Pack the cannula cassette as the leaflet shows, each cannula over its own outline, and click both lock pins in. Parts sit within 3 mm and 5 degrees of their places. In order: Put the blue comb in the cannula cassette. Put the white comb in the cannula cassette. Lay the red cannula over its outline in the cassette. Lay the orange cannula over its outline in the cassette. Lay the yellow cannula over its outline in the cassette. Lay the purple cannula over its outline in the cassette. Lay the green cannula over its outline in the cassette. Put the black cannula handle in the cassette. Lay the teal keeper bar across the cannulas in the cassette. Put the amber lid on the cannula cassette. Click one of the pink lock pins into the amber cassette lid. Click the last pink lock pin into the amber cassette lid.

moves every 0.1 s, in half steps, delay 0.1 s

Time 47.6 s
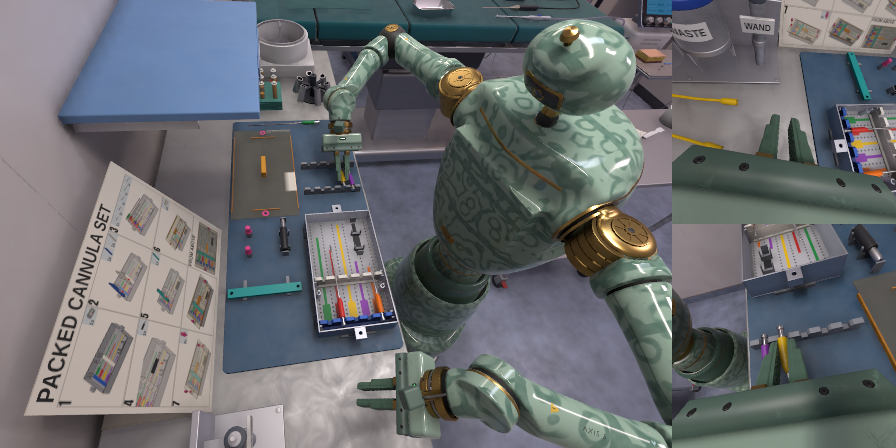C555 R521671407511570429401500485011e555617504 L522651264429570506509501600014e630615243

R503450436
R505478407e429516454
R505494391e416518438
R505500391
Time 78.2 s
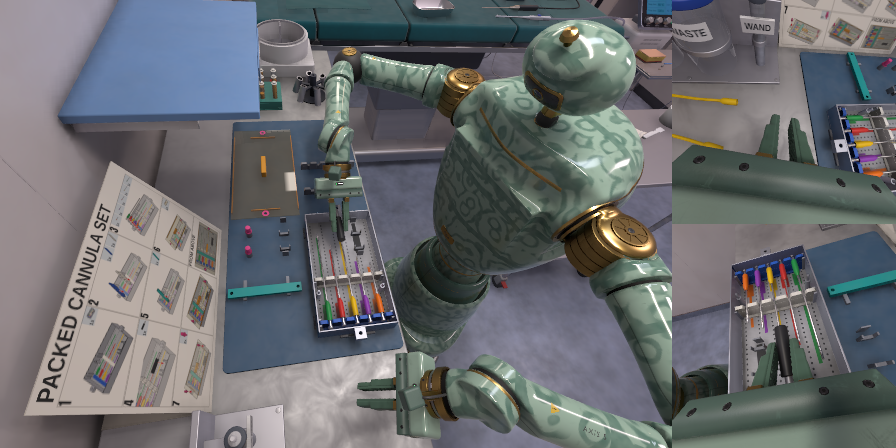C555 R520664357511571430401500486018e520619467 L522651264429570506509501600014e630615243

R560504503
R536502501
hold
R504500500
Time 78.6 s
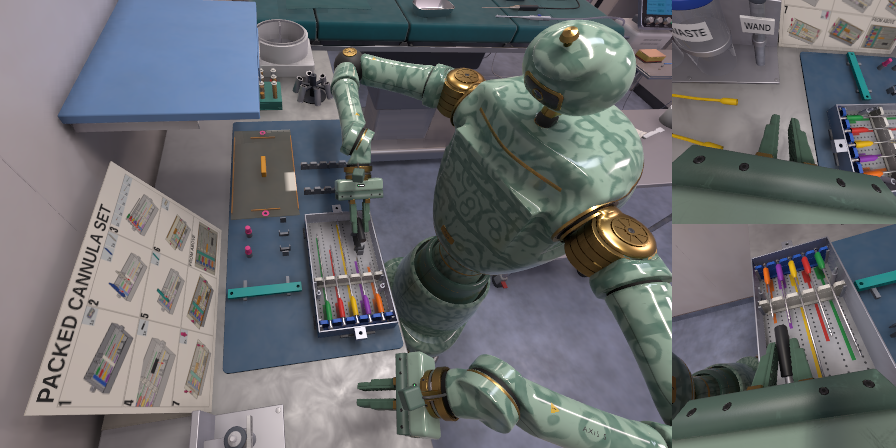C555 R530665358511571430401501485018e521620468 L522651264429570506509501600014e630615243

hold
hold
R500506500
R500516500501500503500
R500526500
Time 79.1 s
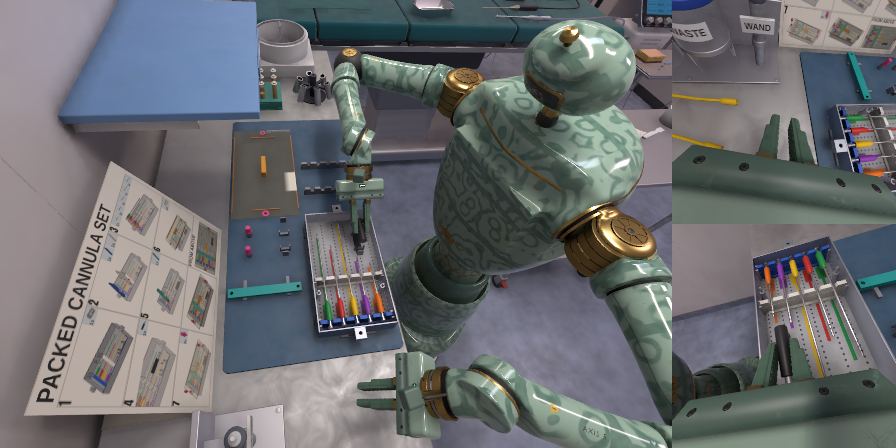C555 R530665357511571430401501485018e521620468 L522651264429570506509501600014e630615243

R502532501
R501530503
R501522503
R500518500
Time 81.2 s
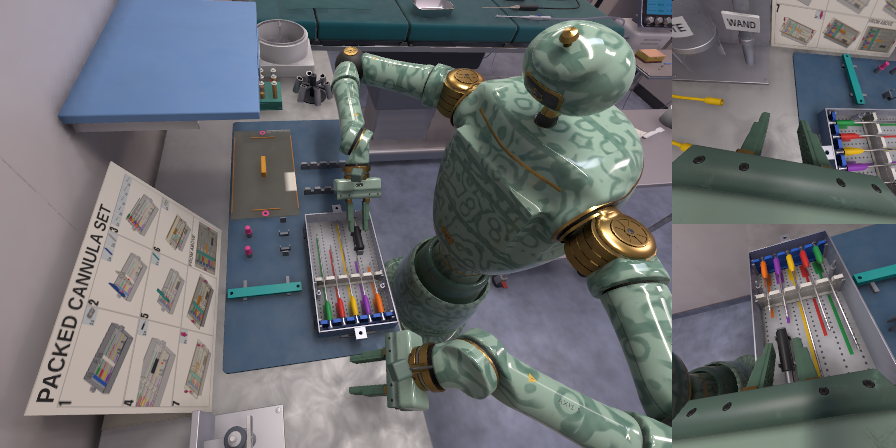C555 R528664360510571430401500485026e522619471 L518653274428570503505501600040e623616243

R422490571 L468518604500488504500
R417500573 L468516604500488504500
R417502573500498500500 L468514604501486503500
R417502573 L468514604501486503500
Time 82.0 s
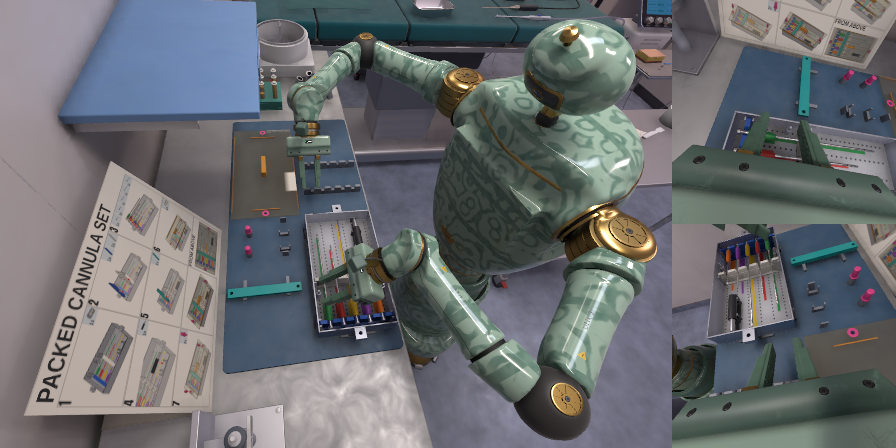C555 R496660389511571430401501485026e533617486 L504661317426567490487501599040e583622262

R417502573 L490504535499496502500
R418502571 L497502514500498500500
R419504569
R422504567e473494467
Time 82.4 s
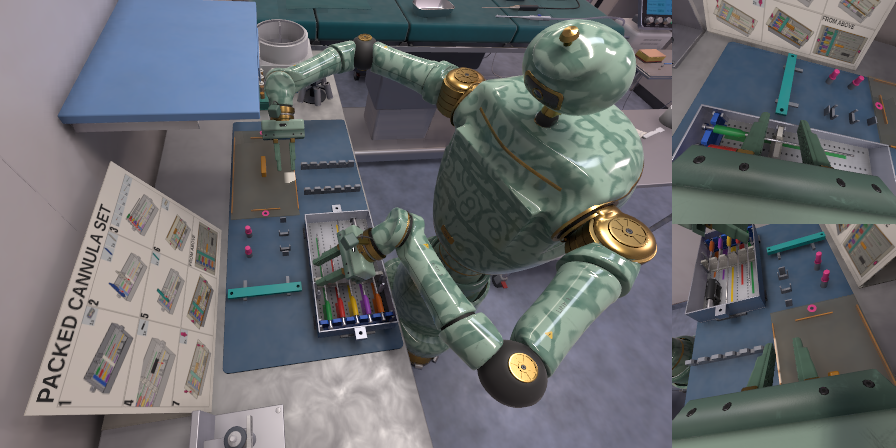C555 R480661403511570430401501485026e531618485 L501662326426566487483501599040e575624270

R432502556
R450500541
R471502523
R488500509
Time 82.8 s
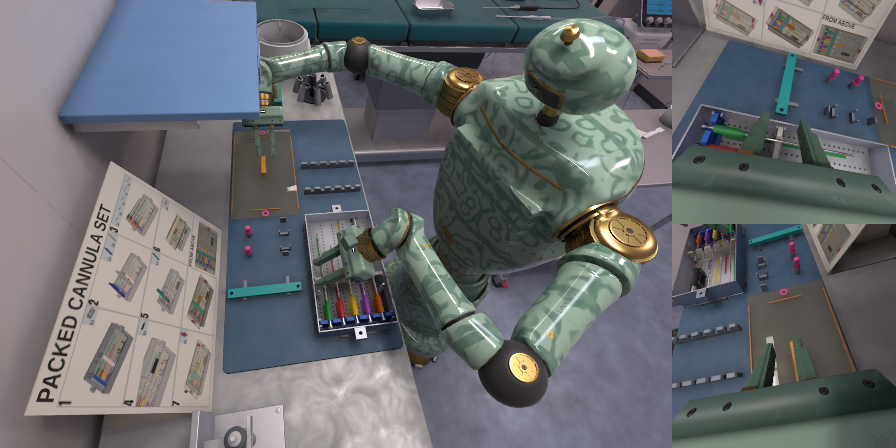C555 R464661416511570430401500484026e526617478 L501662326426566487483500599040e575623270

hold
hold
hold
R500500500500498500500
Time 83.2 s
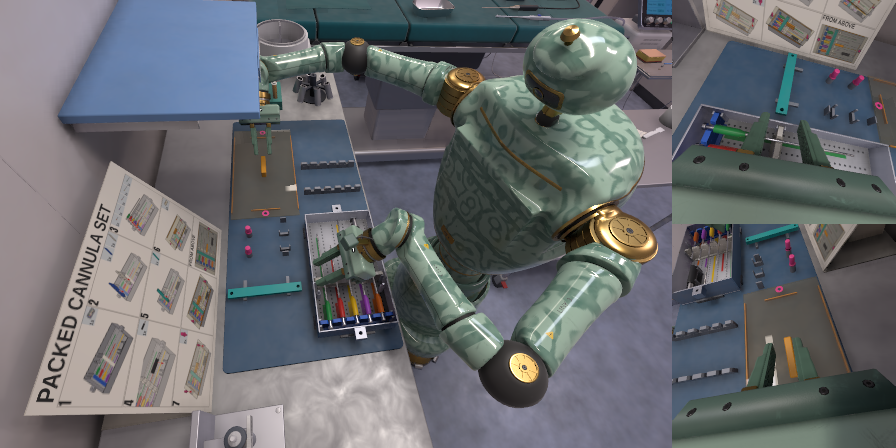C555 R462661418511571430401500485026e526617477 L501662326426566487483500599040e575623270

L500498500
R502500501500500500500 L486500497
L467502493
L446506491
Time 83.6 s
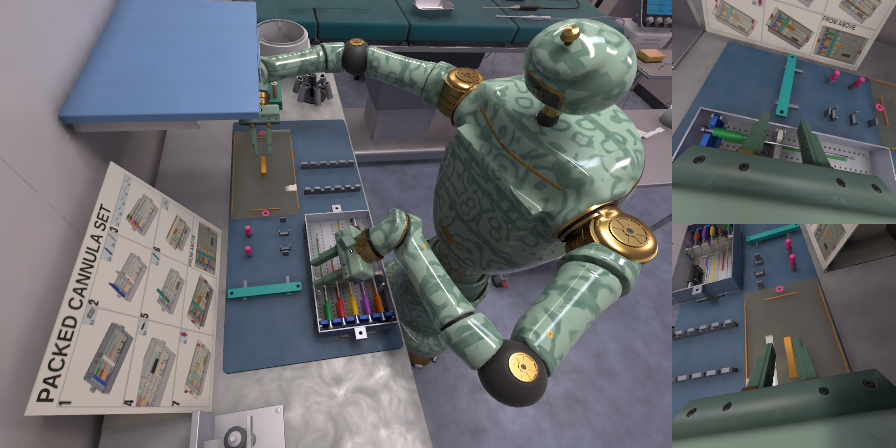C555 R462661418511571430401500484026e525617476 L499663325426566487483500599040e575623270

L431508489501502503500
L422512489
R501498498 L418514487
L418520487
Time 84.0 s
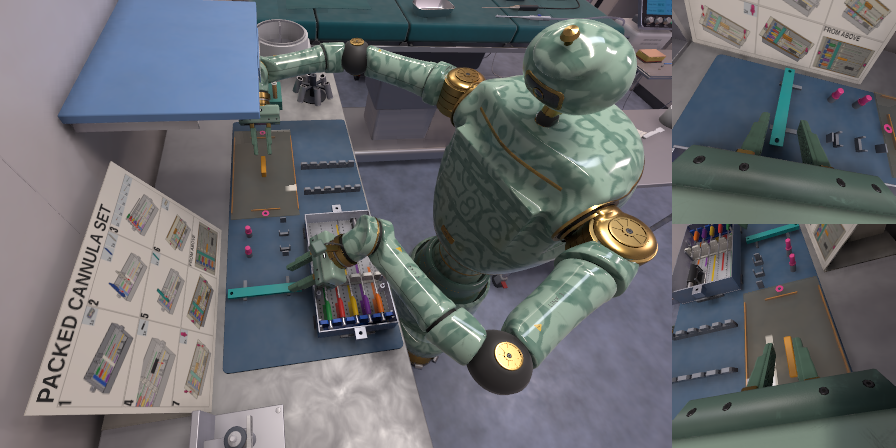C555 R462661418511571430401500484026e526617477 L484665323426566488484500599040e572625274

L424528488502502501500
L441534491
L460536494
R502498501 L476532498
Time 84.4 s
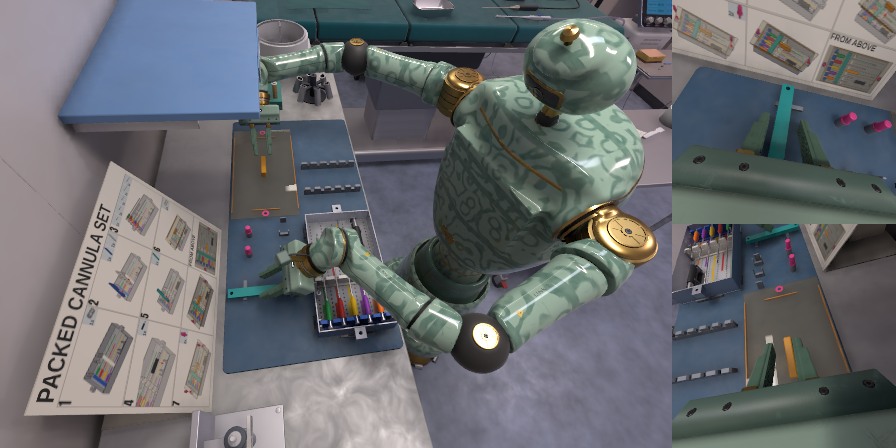C555 R462661418511571430401500484026e525617477 L470671320426566489485499599040e567627282

L487524499
L494512499
hold
hold
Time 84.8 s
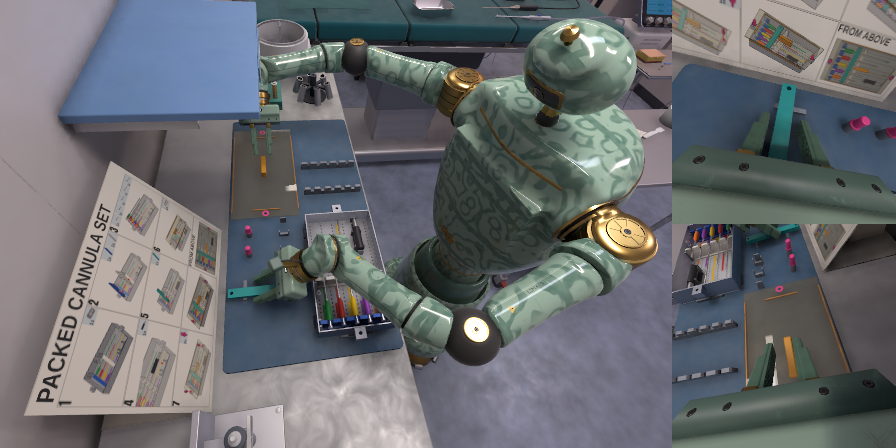C555 R462661418511571430401500484026e525617477 L467675320425566489485499599040e566630285

hold
L500498500500500500460
hold
hold
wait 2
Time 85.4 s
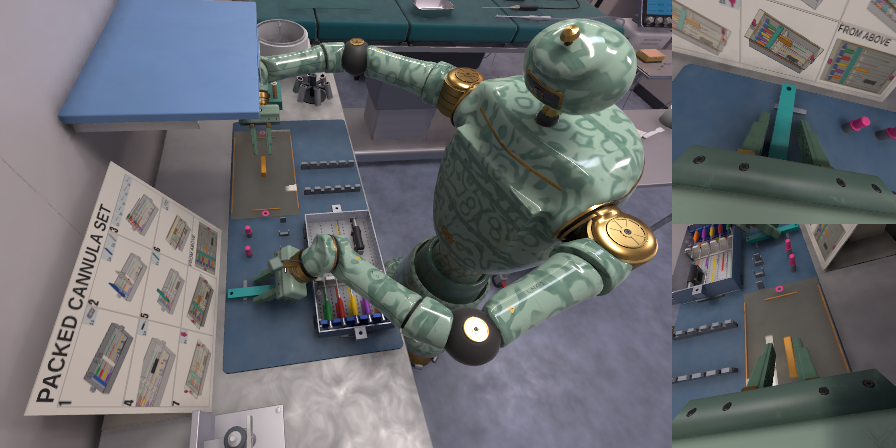C555 R462661418511571430401500484026e525617477 L467675320425566489485499599038e566630285

hold
L502490501
L502472501
L504446500
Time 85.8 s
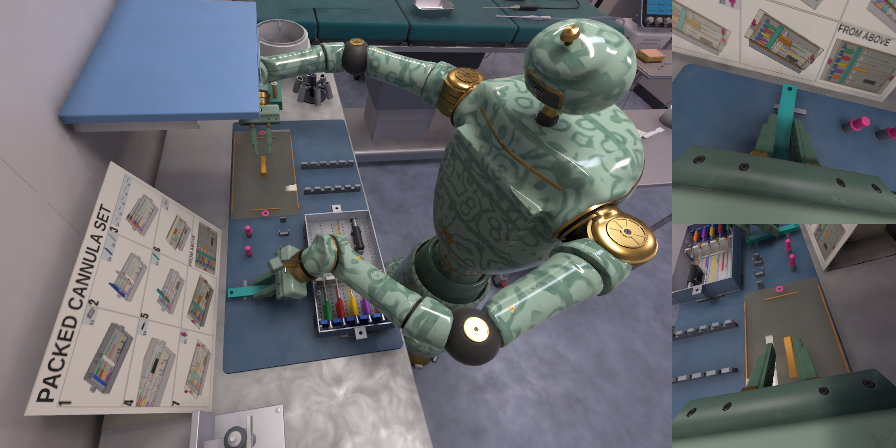C555 R462661418511571430401500484026e525617477 L467675320425566489485499599021e566630285

L510422499
L535428499e510456469
L573458499499500497500
L599488498500500496500
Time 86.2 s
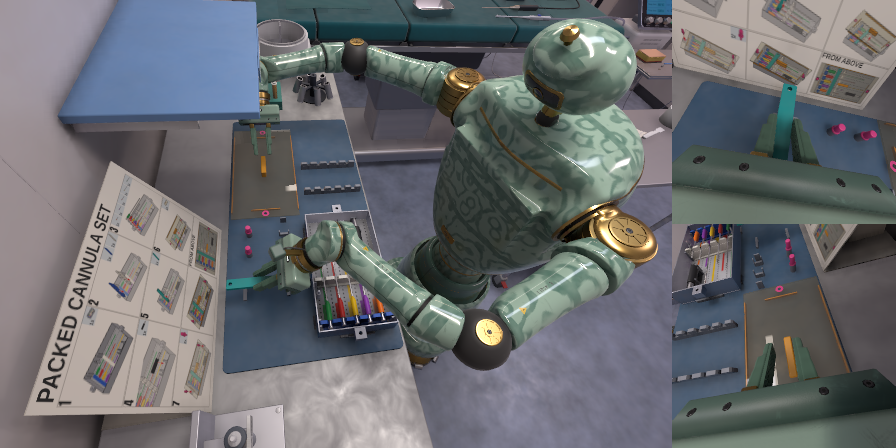C555 R462661418511571430401500484026e525617477 L470662320425565489485499599021e567623281

L610502499500500496500
L609506501501500494500
L611510502
L609510501501500494500
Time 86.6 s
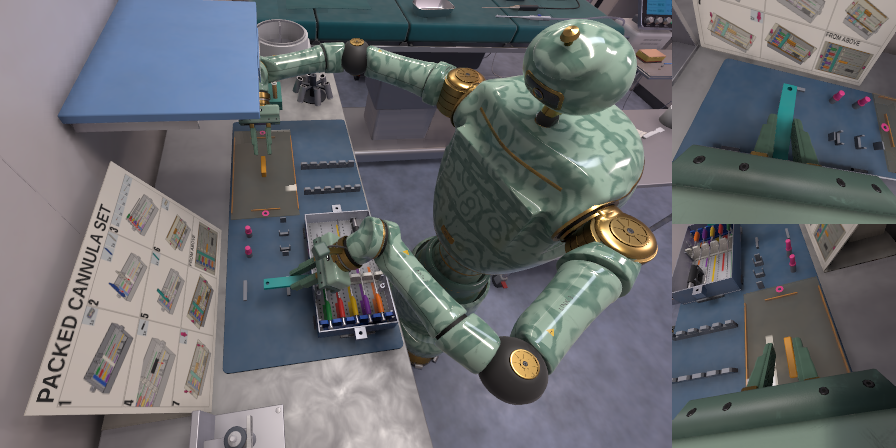C555 R462661418511571430401500484026e525617477 L491661320427567489485499599021e575621269

L605508500
L590506499500500496500
L566506500500500496500
L540506502
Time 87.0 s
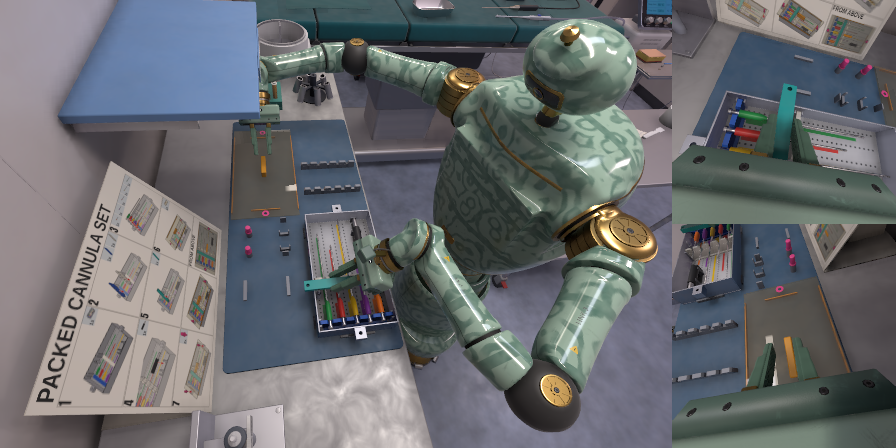C555 R462661418511571430401500484026e525617477 L512662320429569490485499599021e583621262

L518502501
hold
hold
L500500500
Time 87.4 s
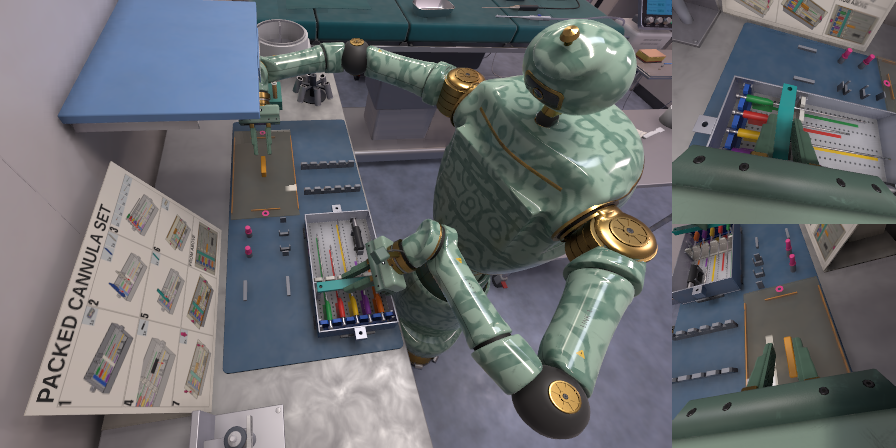C555 R462661418511571430401500484026e525617477 L517663320430571490485499599021e585621260

hold
hold
L502500501
hold
L500500500
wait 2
L502504501500498500500
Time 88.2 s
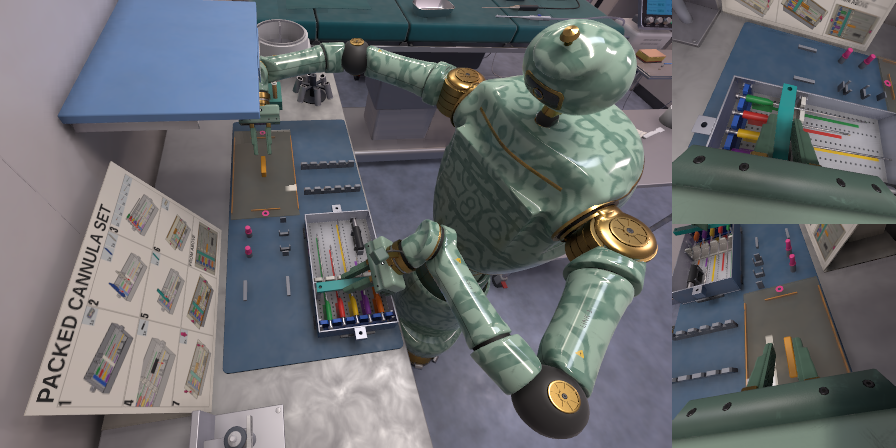C555 R462661418511571430401500484026e525617477 L517663320430571490485499599021e585621260

L501510503
L499514502499498497500
L500514500
L498508499500500500500
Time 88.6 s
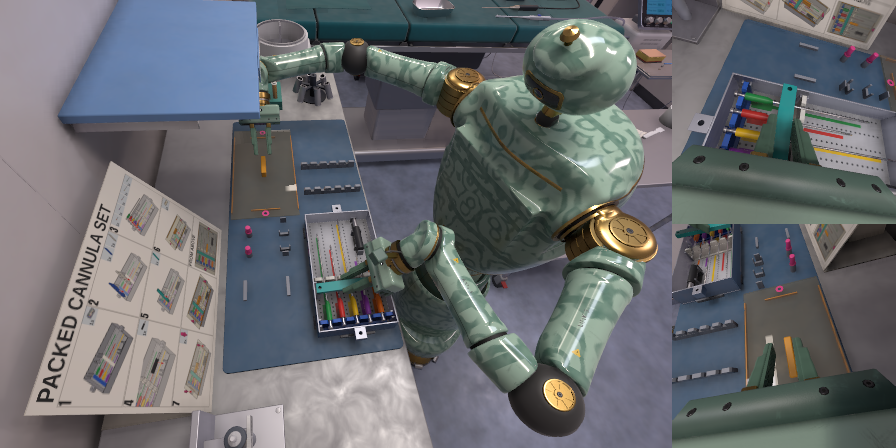C555 R462661418511571430401500484026e525617477 L517665321430571489484500599021e584622261

L494504499
L496504500501500503500
L498506499499500506500
L500510500500500509500
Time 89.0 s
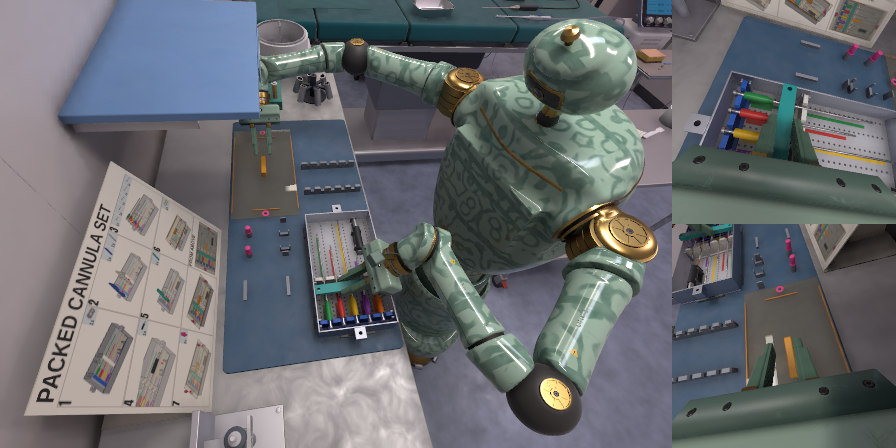C555 R462661418511571430401500484026e525617477 L516667320430571489484499599021e584624261

L500512500500500509500
L502512501499500506500
L502510501
L502506501
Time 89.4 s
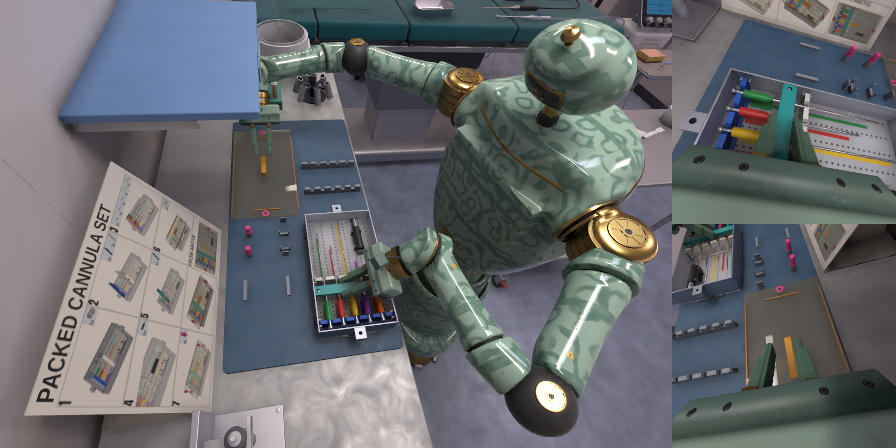C555 R462661418511571430401500484026e525617477 L516669320426566488484500599021e585627261

hold
hold
R500500500500500500506 L502500501500500500510
L502500501500500500507
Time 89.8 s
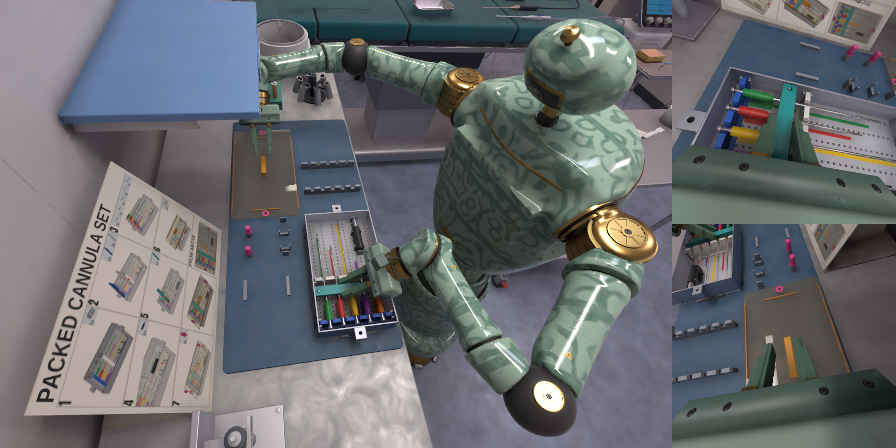C555 R462661418511571430401500484026e525617477 L516670320426566488484500599021e585627261

L502500501
hold
R500506500 L503486499
R497524496 L506466501
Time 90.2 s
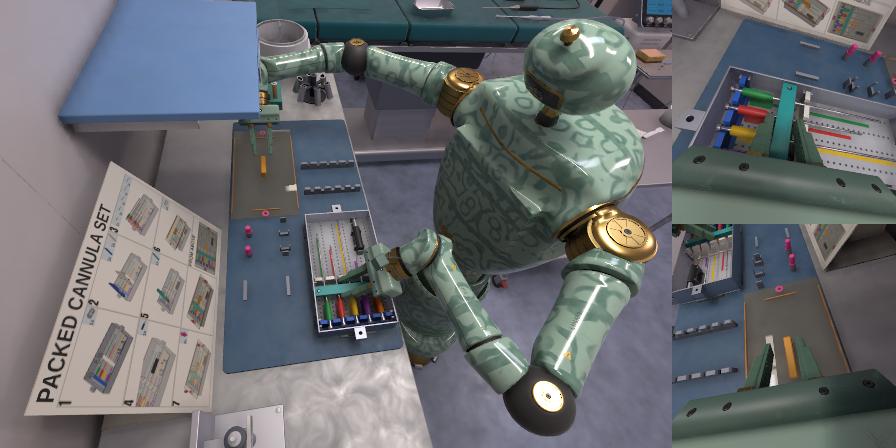C555 R462661418511571430401500484032e525617476 L516670321426566488484500599028e585628261

R496540495 L511448488500502500500
R497550496 L516440463501504498500
R501548498 L516446433501508498500
R503536499 L511468410499512497500
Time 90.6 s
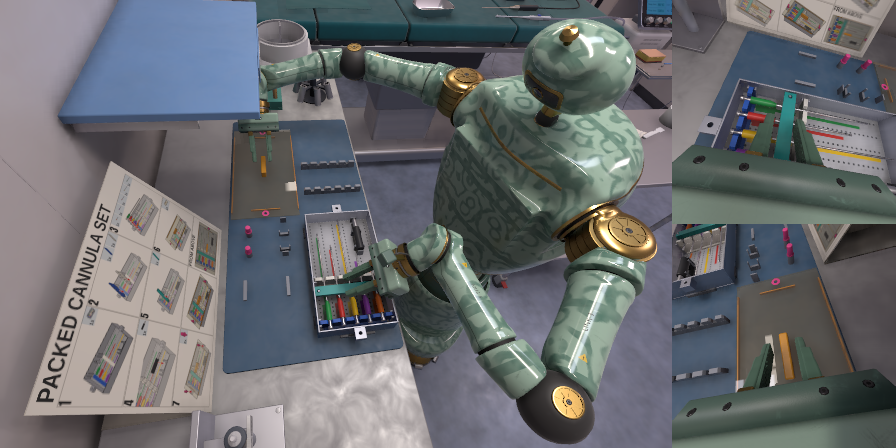C555 R461669417512570430401500484032e524620474 L518661317426566490486499599028e589622257

R503522499 L505484395499514497500
L501488391500516496500
L501488391500516496500
L502488392499516497500
